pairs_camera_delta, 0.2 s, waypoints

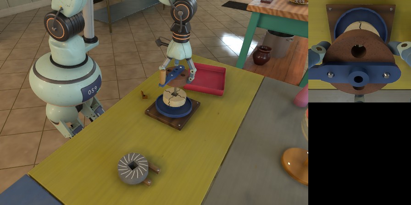R 88 -105 848, -3 77 64, 89 -27 36, 91, tips 0 -55 147, 47 26 147, -45 25 147. Base. Camera 638, 3 -77 -64

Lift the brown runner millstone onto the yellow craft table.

position x=-56 y=+8 z=-39 rotation rx=-0.1 ry=-0.1 rz=+0.1 grip=-15 thumb thumb_x=+0 thumb_y=+24 thumb_z=-3 index index_x=-34 index_y=-21 index_z=-10 middle middle_x=+34 middle_y=-20 middle_z=-10 | base forward=+0 left=+0 turn_left=+0.0
